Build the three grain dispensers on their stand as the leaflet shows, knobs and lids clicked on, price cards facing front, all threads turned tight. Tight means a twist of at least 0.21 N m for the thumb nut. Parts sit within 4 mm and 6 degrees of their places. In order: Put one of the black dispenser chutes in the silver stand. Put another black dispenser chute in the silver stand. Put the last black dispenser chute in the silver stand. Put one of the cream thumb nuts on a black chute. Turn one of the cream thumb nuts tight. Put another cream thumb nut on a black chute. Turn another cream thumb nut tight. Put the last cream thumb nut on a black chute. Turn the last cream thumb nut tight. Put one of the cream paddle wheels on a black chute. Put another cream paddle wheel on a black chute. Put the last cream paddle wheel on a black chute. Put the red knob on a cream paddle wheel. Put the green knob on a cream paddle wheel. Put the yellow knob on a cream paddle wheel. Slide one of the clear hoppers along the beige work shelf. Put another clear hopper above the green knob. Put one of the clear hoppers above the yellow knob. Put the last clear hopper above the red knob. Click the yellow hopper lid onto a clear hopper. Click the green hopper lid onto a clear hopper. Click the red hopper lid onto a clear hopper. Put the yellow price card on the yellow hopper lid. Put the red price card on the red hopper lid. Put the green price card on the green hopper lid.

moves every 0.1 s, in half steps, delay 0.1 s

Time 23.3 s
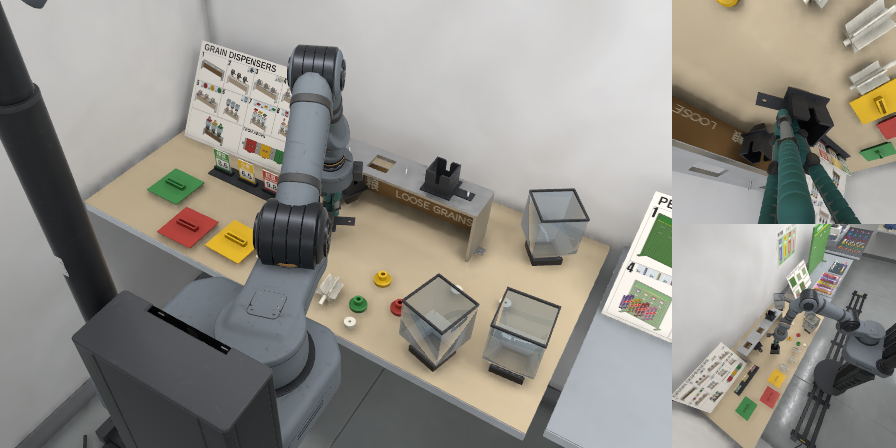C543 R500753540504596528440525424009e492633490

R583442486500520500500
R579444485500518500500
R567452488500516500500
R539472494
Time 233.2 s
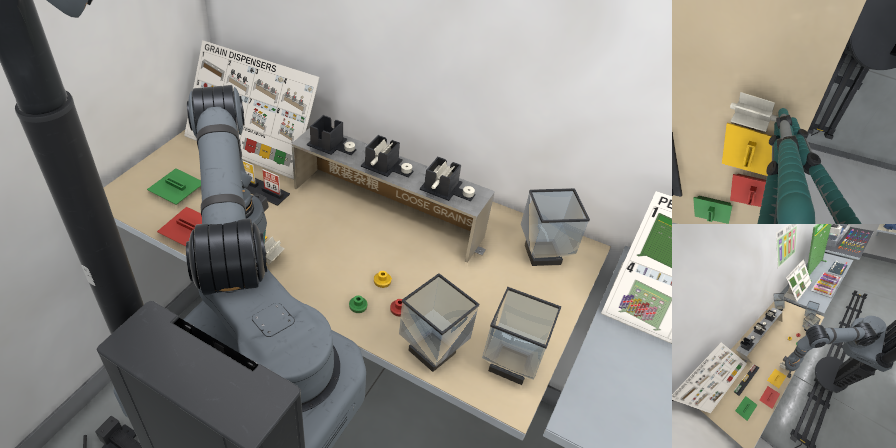C543 R451775515509599513542508410011e448647484

R586464509
R596462510
R599458511
R599458511500498500500
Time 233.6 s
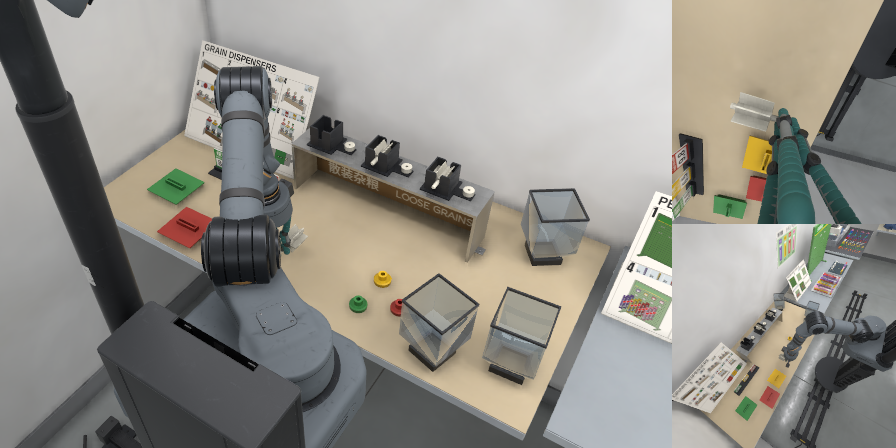C543 R469767517509599512542508410011e462639486

R599458513
R599460511
R599460511
R598458510500500502500
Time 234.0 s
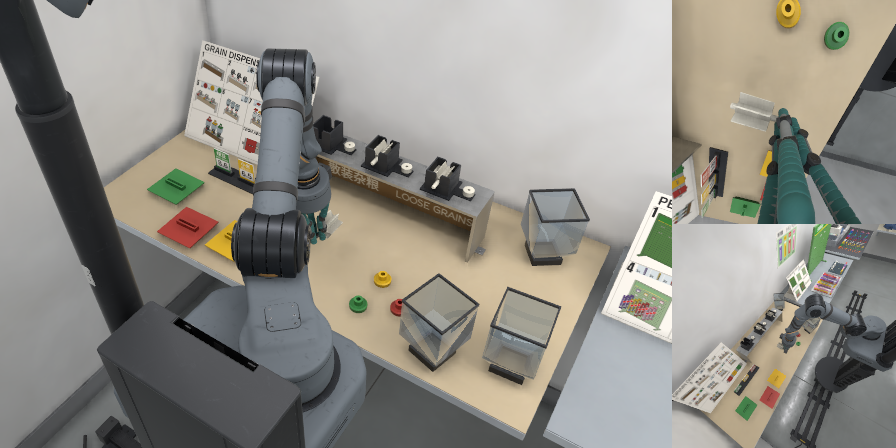C543 R493756520509599513543508410011e486629484

R591460512500498502500
R577468510
R545482507
hold
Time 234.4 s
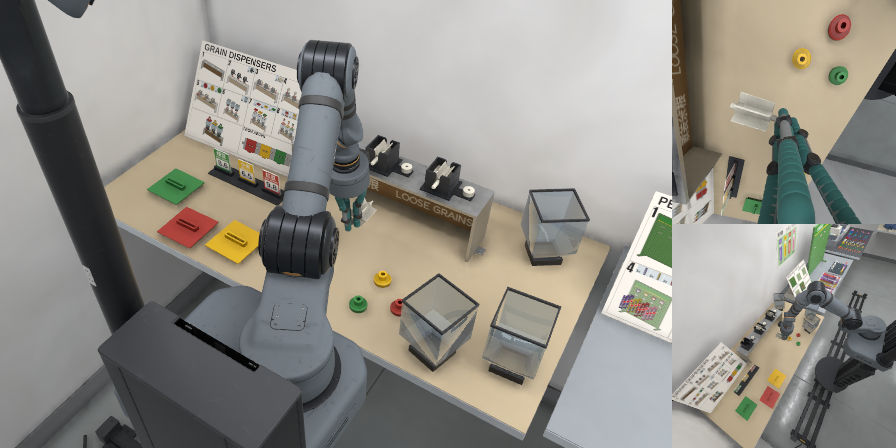C543 R512748522508599512543508410011e499626480

hold
hold
hold
B500504500
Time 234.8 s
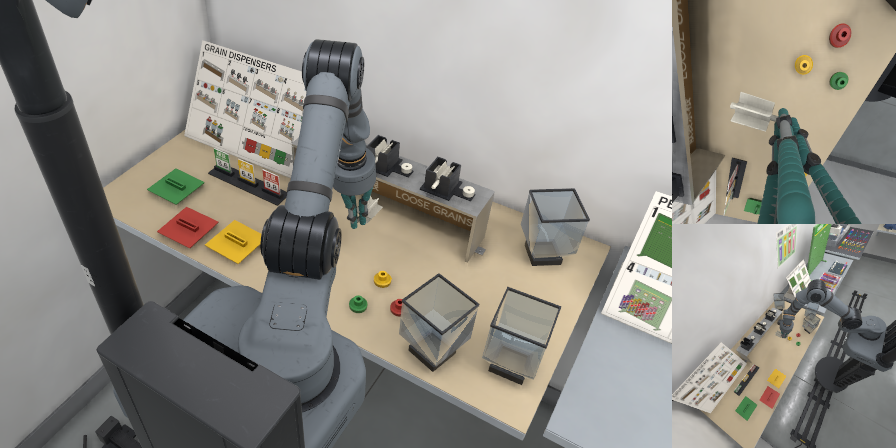C543 R512748522508599512543508410011e499626481

B500513500
B500523500
B499533500
B499541501
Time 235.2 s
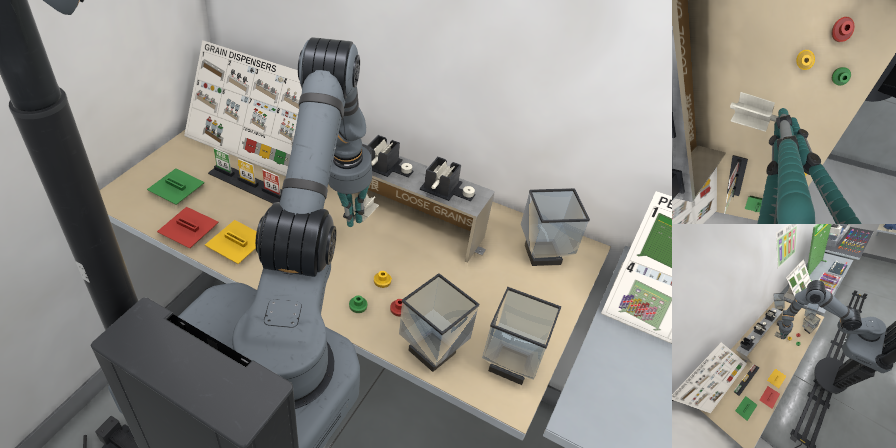C543 R509748524508599513543508410011e495626483

B500548501
B500555500
B500560500
B500563501
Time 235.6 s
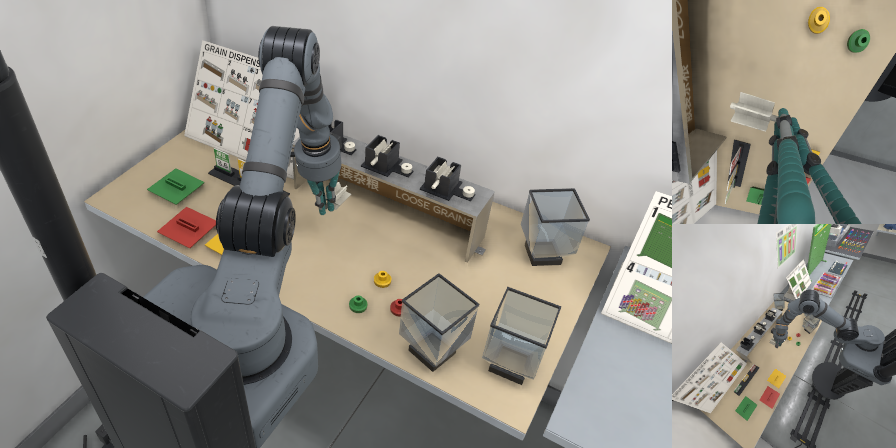C543 R488748538508599513544508410011e471626498

B500566501
B500568500
B499568500
B499567501
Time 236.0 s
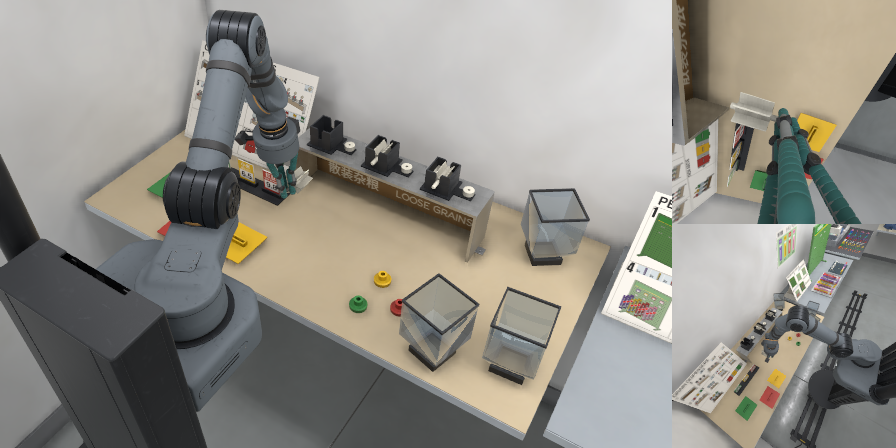C543 R466748552508599513544508410011e453626511

B500564501
B500560500
B500554500
B500548500
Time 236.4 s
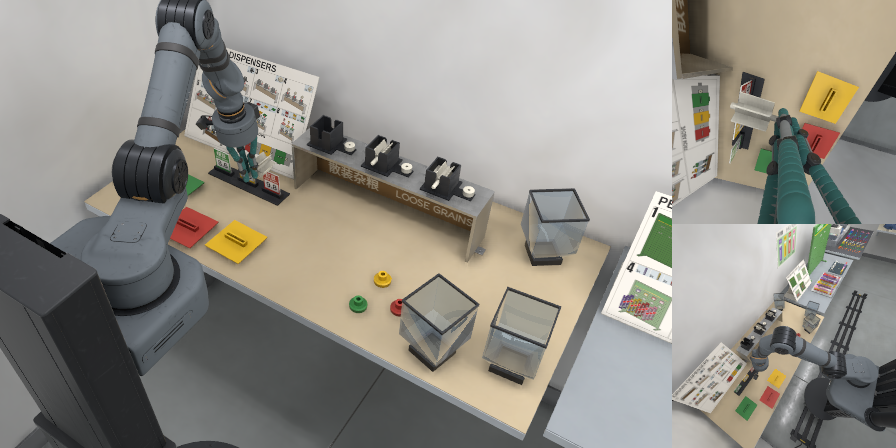C543 R442748568508599512544508410011e429626526

B500541501
B500534501
B500525500
B500515500
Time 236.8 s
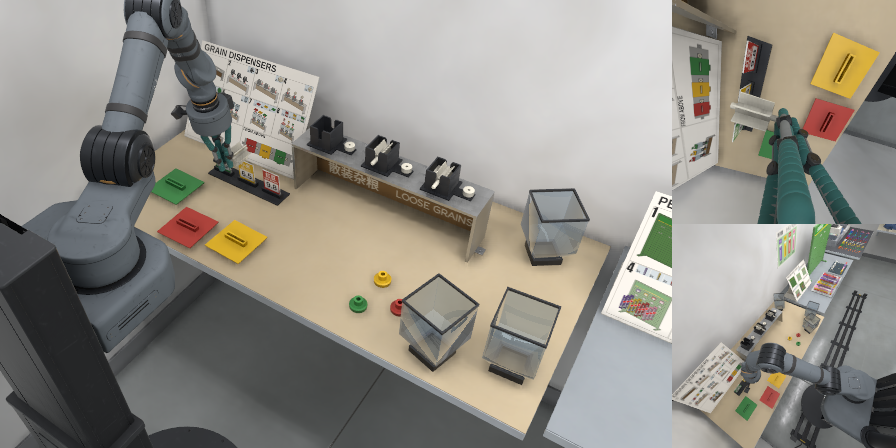C543 R426748578508599512544508411011e413626537

hold
hold
hold
hold
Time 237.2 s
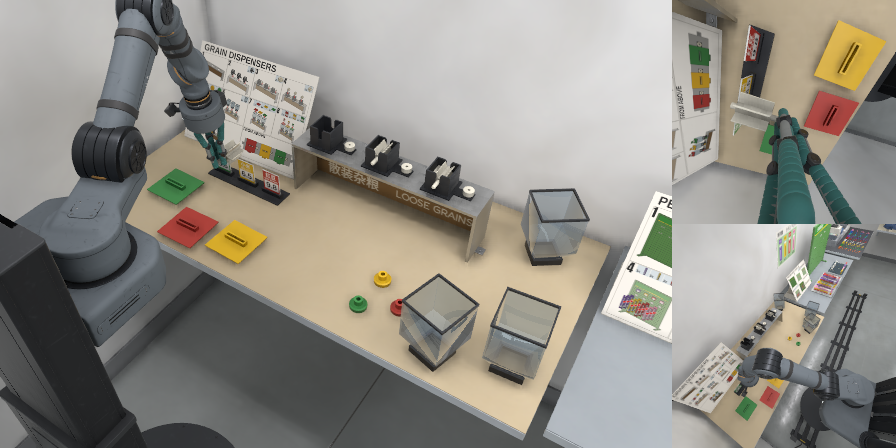C543 R423748580508599512544508411011e410626539

hold
R530482504
R566462508
R590450507
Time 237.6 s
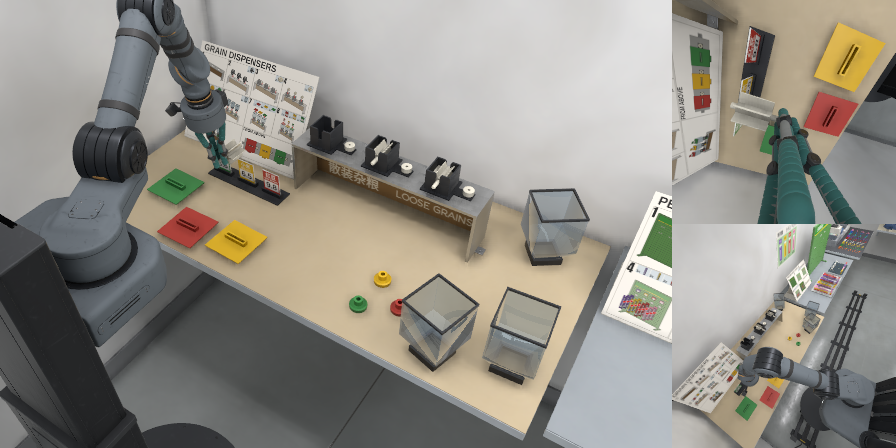C543 R425747580509599513544508411011e411625538

R598446509
R599444513
R599444513
R599444513502498500500
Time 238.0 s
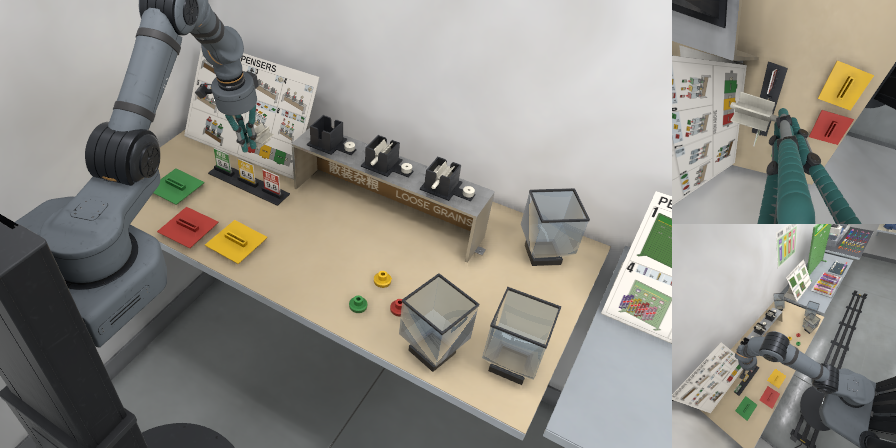C543 R446735582508599512544508411011e424622532

R601444511
R601446511
R597450512
R587464511
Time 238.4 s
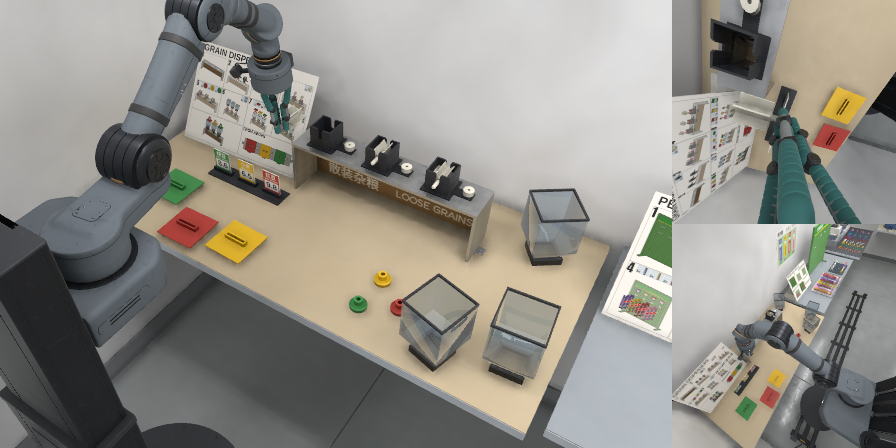C543 R468722584507599513545508411011e437624528

R575482509
R557510509
R538530506
R518524505
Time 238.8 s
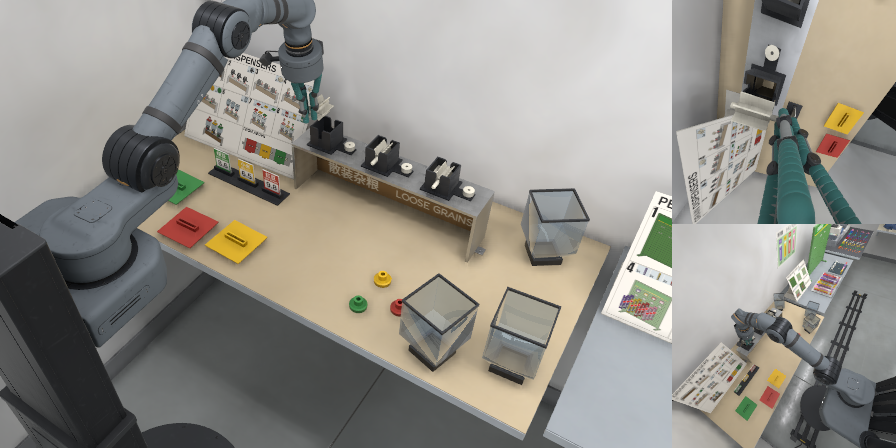C543 R485718586507599513545508411011e447633529

hold
hold
hold
hold
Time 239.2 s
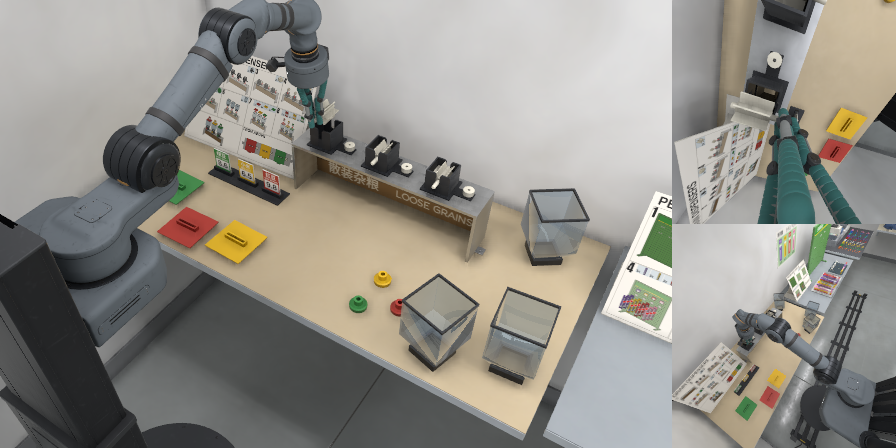C543 R487721586508599513545508411011e449635529

hold
hold
hold
R504504499
R507510497500498500500
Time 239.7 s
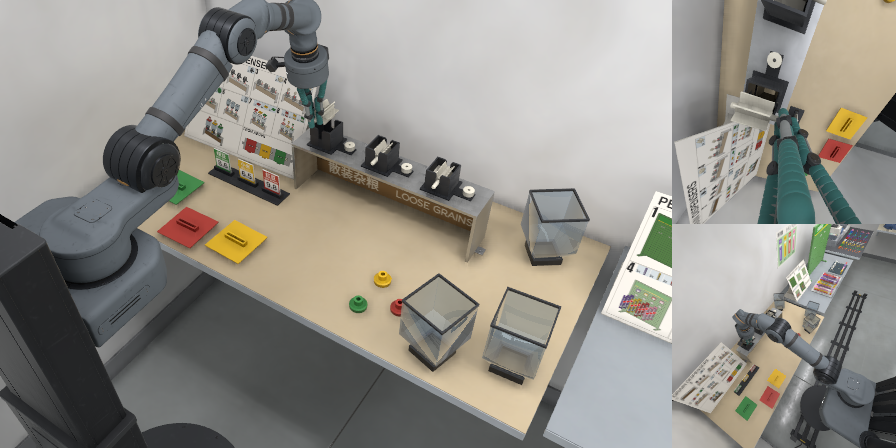C543 R487721586508599513545508411011e449635529

R505518497
R500524498
R500530500
R498534502
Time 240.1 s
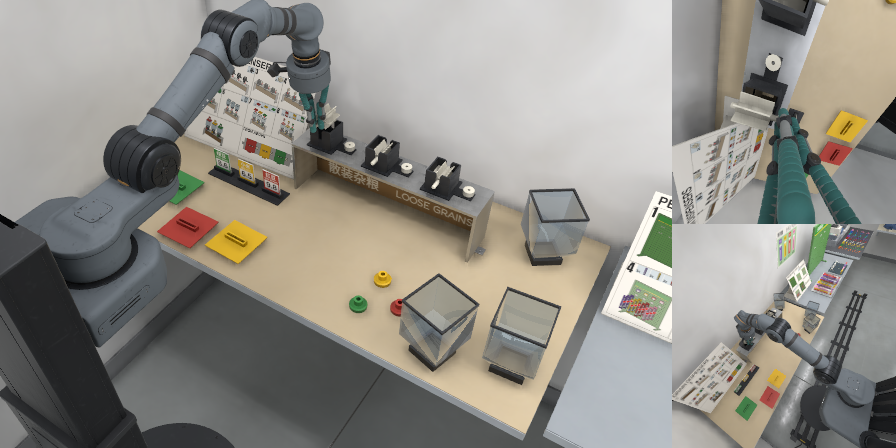C543 R488725586508599513546508411011e450637529

R500536500
R500536500502500498500
R500536500
R500532500
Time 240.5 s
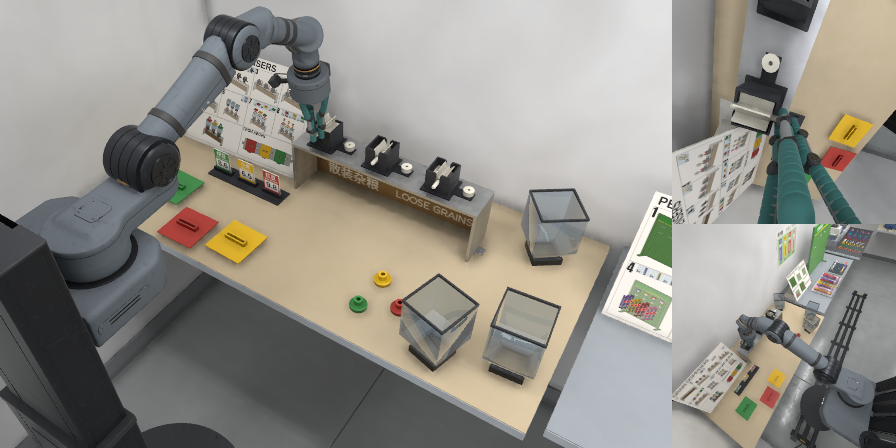C543 R488733586508599513546508411011e450639530

R500520500
hold
hold
hold
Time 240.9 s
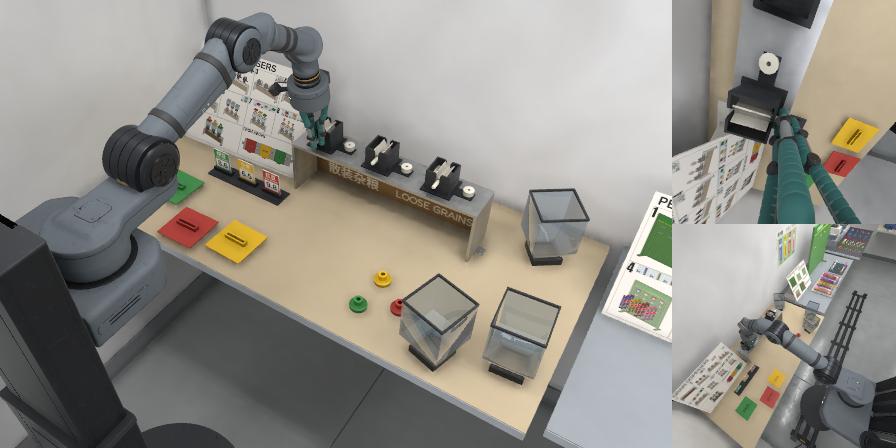C543 R488737586508599514546509411011e451641531

R500502500498500502510
R500502500498500502509
R500502502500500500500
hold
